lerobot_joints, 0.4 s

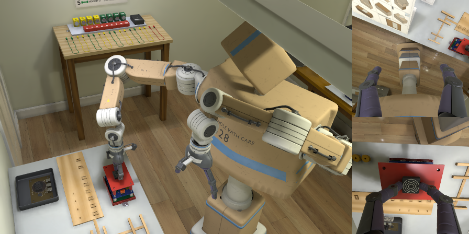R joints 77 73 -110 112 -61 -16 60, 258 -441 933, -1 -1 -100, 40 91 -1, 34, tips 0 -24 146, 0 27 146. L joints 129 -12 -95 90 -75 38 -74, 284 -21 1233, 0 0 -100, 0 -100 0, 126, tips 0 75 146, 0 -74 147. Torso joints 663. Base. Camera 915 409 2095, -60 -50 -62, -67 74 5
{"right_j1.pos": 76.5, "right_j2.pos": 72.6, "right_j3.pos": -109.9, "right_j4.pos": 111.6, "right_j5.pos": -60.8, "right_j6.pos": -15.7, "right_j7.pos": 59.7, "right_grip.pos": 27, "right_thumb_x.pos": 0.0, "right_thumb_y.pos": -24.2, "right_thumb_z.pos": 145.5, "right_index_x.pos": 0.0, "right_index_y.pos": 26.5, "right_index_z.pos": 146.3, "left_j1.pos": 128.9, "left_j2.pos": -12.0, "left_j3.pos": -95.3, "left_j4.pos": 90.5, "left_j5.pos": -74.8, "left_j6.pos": 37.6, "left_j7.pos": -74.1, "left_grip.pos": 100, "left_thumb_x.pos": 0.0, "left_thumb_y.pos": 74.6, "left_thumb_z.pos": 146.0, "left_index_x.pos": 0.0, "left_index_y.pos": -74.0, "left_index_z.pos": 146.6, "t1.pos": 662.6, "forward.pos": 0.0, "left.pos": 0.0, "turn_left.pos": 0.0}

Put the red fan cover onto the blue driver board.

{"right_j1.pos": 73.0, "right_j2.pos": 71.1, "right_j3.pos": -110.7, "right_j4.pos": 108.7, "right_j5.pos": -56.2, "right_j6.pos": -16.8, "right_j7.pos": 57.5, "right_grip.pos": 15, "right_thumb_x.pos": 0.0, "right_thumb_y.pos": -8.5, "right_thumb_z.pos": 140.1, "right_index_x.pos": 0.0, "right_index_y.pos": 1.9, "right_index_z.pos": 137.6, "left_j1.pos": 128.8, "left_j2.pos": -11.8, "left_j3.pos": -95.2, "left_j4.pos": 90.8, "left_j5.pos": -74.8, "left_j6.pos": 37.5, "left_j7.pos": -74.0, "left_grip.pos": 100, "left_thumb_x.pos": 0.0, "left_thumb_y.pos": 74.6, "left_thumb_z.pos": 146.0, "left_index_x.pos": 0.0, "left_index_y.pos": -74.0, "left_index_z.pos": 146.6, "t1.pos": 662.6, "forward.pos": 0.3, "left.pos": 0.1, "turn_left.pos": 0.0}
